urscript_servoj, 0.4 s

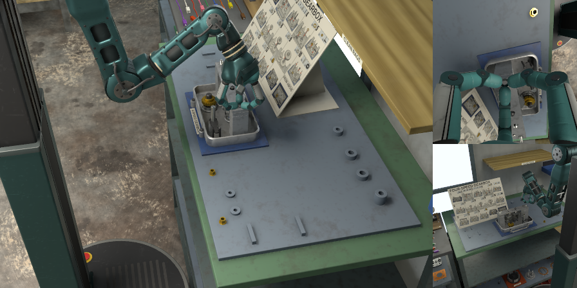R joints -6 4 121 -29 -95 -142, 424 -17 1016, 0 0 -100, -74 67 0, 10, tips 0 -14 136, 12 7 136, -11 6 136. Torso joints 829. Base. Camera 151 -1169 1941, 14 73 -66, 98 -19 -1
servoj([-0.1069, 0.0695, 2.1088, -0.5052, -1.6563, -2.4809])
rq_move(238)
set_thumb([0.000, -0.014, 0.136])
set_index([0.012, 0.007, 0.136])
set_middle([-0.011, 0.006, 0.136])
set_torso([0.829])
set_base([0.000, 0.000, 0.0000])

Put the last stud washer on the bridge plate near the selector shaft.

servoj([-0.1910, 0.0800, 2.0737, -0.5412, -1.6665, -2.4145])
rq_move(255)
set_thumb([0.000, -0.009, 0.133])
set_index([0.006, 0.003, 0.131])
set_middle([-0.005, 0.002, 0.131])
